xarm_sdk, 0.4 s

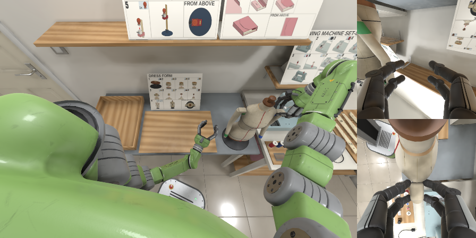R 653 -307 1121, -5 17 -98, 93 36 1, 23, tips 19 -18 146, 18 21 146, -18 21 146, -18 -19 146. L 528 -3 959, 97 -14 19, 14 99 0, 50, tips 19 33 147, 18 -33 147, -18 -33 147, -18 33 146. Base. Camera 97 26 1665, 48 21 -85, 40 -92 0
right.set_servo_cartesian([653.0, -306.9, 1120.9, 179.2, -10.4, 111.3])
right.set_gripper_position(158)
right.move_thumb(18.5, -18.2, 146.5)
right.move_index(18.4, 21.2, 146.2)
right.move_middle(-18.4, 20.6, 145.8)
right.move_ring(-18.4, -18.8, 145.7)
left.set_servo_cartesian([527.9, -3.4, 958.8, -0.2, 78.9, -8.2])
left.set_gripper_position(335)
left.move_thumb(18.7, 32.8, 146.9)
left.move_index(18.4, -32.9, 146.6)
left.move_middle(-18.4, -33.2, 146.6)
left.move_ring(-18.4, 33.4, 146.4)
base.move(0.0, 0.0, 0.0)

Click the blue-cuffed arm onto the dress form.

right.set_servo_cartesian([652.8, -306.9, 1118.8, 179.2, -10.8, 111.3])
right.set_gripper_position(200)
right.move_thumb(18.5, -22.2, 146.9)
right.move_index(18.4, 24.5, 146.7)
right.move_middle(-18.4, 23.9, 146.5)
right.move_ring(-18.4, -22.8, 146.2)
left.set_servo_cartesian([528.1, -3.5, 958.6, -0.4, 78.9, -8.4])
left.set_gripper_position(337)
left.move_thumb(18.7, 32.8, 147.0)
left.move_index(18.4, -33.4, 146.5)
left.move_middle(-18.4, -33.7, 146.5)
left.move_ring(-18.4, 33.3, 146.5)
base.move(0.0, 0.1, 0.0)
